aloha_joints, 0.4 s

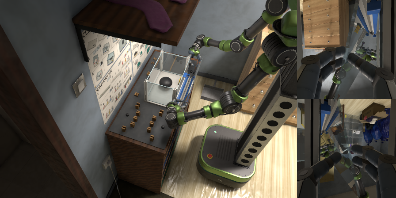R joints 28 16 57 76 -94 142, 474 -211 937, -34 87 -37, -91 -40 -11, 18, tips 0 -18 145, 12 17 147, -12 17 147. L joints 24 13 58 77 -91 142, 463 177 924, -35 -87 -36, 91 -41 11, 1, tips 0 9 144, 12 -8 146, -12 -8 146. Torso joints 759. Base. Camera 327 1165 2105, 24 -60 -76, -93 -36 0
[0.427, 0.225, 1.018, 1.345, -1.593, 2.471, 0.01, 0.000, 0.009, 0.144, 0.012, -0.008, 0.146, -0.012, -0.008, 0.146, 0.485, 0.280, 0.986, 1.327, -1.644, 2.475, 0.14, 0.000, -0.018, 0.145, 0.012, 0.017, 0.147, -0.012, 0.017, 0.147, 0.759, 0.000, 0.000, 0.000]

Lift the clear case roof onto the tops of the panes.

[0.426, 0.226, 1.017, 1.344, -1.594, 2.472, 0.00, 0.000, -0.010, 0.135, 0.012, 0.011, 0.136, -0.012, 0.013, 0.134, 0.446, 0.221, 1.028, 1.345, -1.597, 2.465, 0.14, 0.000, -0.018, 0.145, 0.012, 0.018, 0.147, -0.012, 0.017, 0.147, 0.759, 0.000, 0.000, 0.000]
